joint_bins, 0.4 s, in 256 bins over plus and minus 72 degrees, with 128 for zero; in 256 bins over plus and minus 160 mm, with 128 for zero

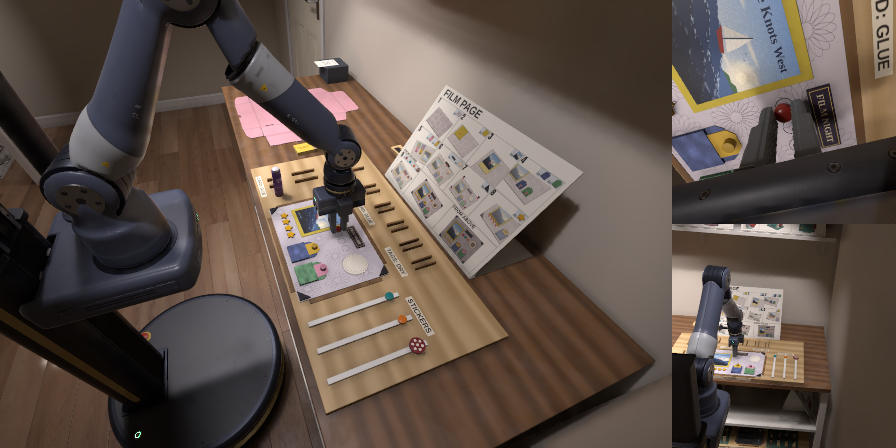R joints 8 45 92 0 43 82, 501 -61 45, 0 0 -100, 100 1 0, 16. Torso joints 502. Base. Camera 307 -550 594, 25 65 -72, 94 -35 1

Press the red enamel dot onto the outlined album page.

128 128 128 128 128 128 30 128 128 128 128
